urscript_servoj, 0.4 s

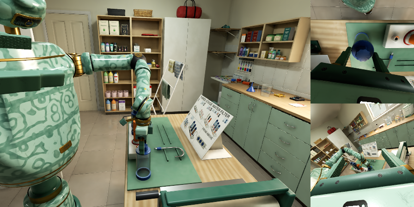R joints 16 61 26 130 -76 68 -18, 358 -246 588, 45 89 -7, 82 -44 -36, 110. L joints 98 34 -124 109 104 -72 103, 399 169 173, 0 3 -100, -13 99 3, 64. Torso joints 466. Base. Camera 578 -452 608, -19 93 -33, 98 21 2
servoj([0.2794, 1.0669, 0.4549, 2.2607, -1.3208, 1.1797, -0.3101]) # right
rq_move(0) # right
servoj([1.7171, 0.5907, -2.1602, 1.9016, 1.8184, -1.2545, 1.7899]) # left
rq_move(106) # left
set_torso([0.466])
set_base([0.000, 0.000, 0.0000])

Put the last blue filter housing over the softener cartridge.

servoj([1.7169, 0.5986, -2.1598, 1.9097, 1.8062, -1.2482, 1.7920]) # left
rq_move(185) # left
set_base([0.000, 0.000, -0.0001])
